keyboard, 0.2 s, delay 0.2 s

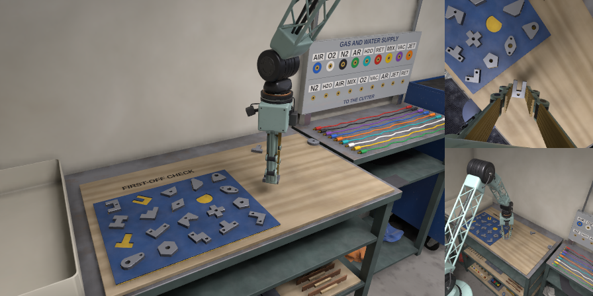R 159 539 898, 3 100 0, 30 -1 95, 37. Base. Camera 1485, 0 45 89, 100 0 0

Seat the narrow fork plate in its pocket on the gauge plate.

> a56 s7 x8
